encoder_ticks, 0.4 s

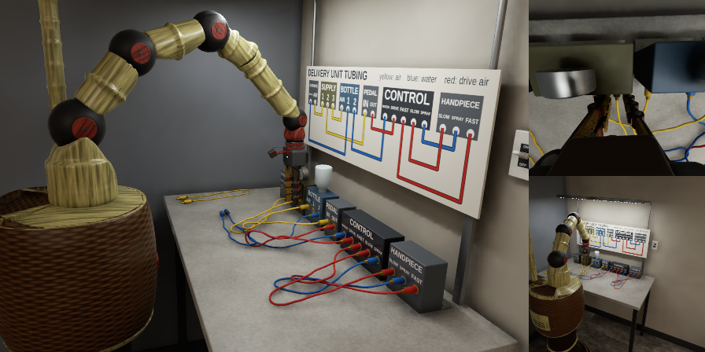R joints -18 40 23 72 0 44 18, 695 210 64, 2 0 -100, 0 -100 0, 24. Torso joints 258. Base. Camera 128 -1084 516, 32 91 -26, 94 -33 2
1849,2502,2308,2864,2045,2550,2250,24,258,0,0,2048

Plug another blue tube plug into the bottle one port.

1846,2473,2307,2882,2044,2561,2250,24,258,0,0,2048
